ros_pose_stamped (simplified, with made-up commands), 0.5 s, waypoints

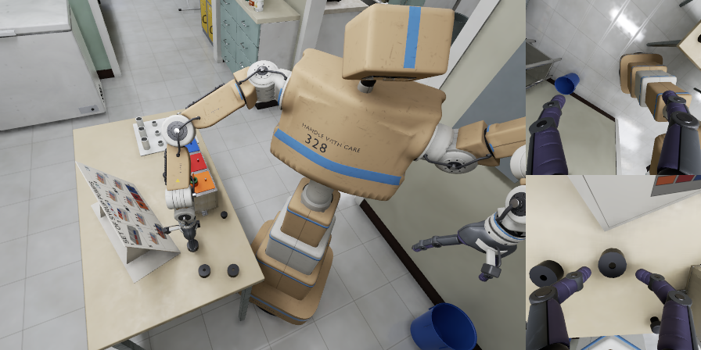R 358 -372 56, 0 0 -100, -74 -68 0, 60, tips 0 -38 146, 0 38 146. L 287 332 517, 0 0 -100, 0 -100 0, 126, tips 0 74 146, 0 -74 147. Base. Camera 719 -4 1093, -60 -20 -78, -43 90 10
right_pose: {position: {x: 0.3582, y: -0.3723, z: 0.0556}, orientation: {x: -0.916, y: 0.402, z: 0.002, w: 0.000}}
right_gripper: {position: 0.0596}
right_thumb: {thumb_x: 0.0000, thumb_y: -0.0382, thumb_z: 0.1459}
right_index: {index_x: 0.0000, index_y: 0.0380, index_z: 0.1464}
left_pose: {position: {x: 0.2865, y: 0.3323, z: 0.5168}, orientation: {x: 1.000, y: 0.000, z: -0.001, w: 0.000}}
left_gripper: {position: 0.1261}
left_thumb: {thumb_x: 0.0000, thumb_y: 0.0745, thumb_z: 0.1461}
left_index: {index_x: 0.0000, index_y: -0.0741, index_z: 0.1466}
base: {forward: 0.0000, left: 0.0000, turn_left: 0.000}

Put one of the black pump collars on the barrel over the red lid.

right_pose: {position: {x: 0.3608, y: -0.3704, z: 0.0324}, orientation: {x: -0.915, y: 0.403, z: 0.001, w: 0.001}}
right_gripper: {position: 0.0602}
right_thumb: {thumb_x: 0.0000, thumb_y: -0.0384, thumb_z: 0.1458}
right_index: {index_x: 0.0000, index_y: 0.0379, index_z: 0.1464}
left_pose: {position: {x: 0.2867, y: 0.3325, z: 0.5167}, orientation: {x: 1.000, y: 0.001, z: -0.001, w: 0.000}}
left_thumb: {thumb_x: 0.0000, thumb_y: 0.0745, thumb_z: 0.1460}
base: {forward: 0.0000, left: 0.0002, turn_left: 0.000}
